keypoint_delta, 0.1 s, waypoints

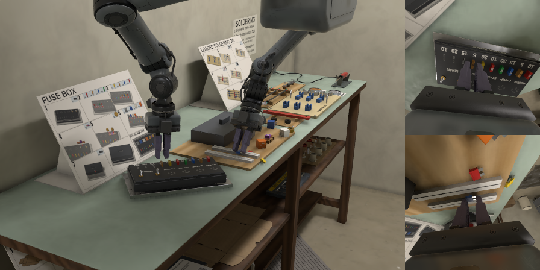R 127 609 1634, -27 83 -49, 88 0 -47, 18. L -115 564 1466, -4 100 0, 96 4 28, 14. Base. Camera 649, 0 33 95, 100 -1 0

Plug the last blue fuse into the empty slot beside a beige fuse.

R500500500509500495491500504 L500500500500501500500501500 B500500500
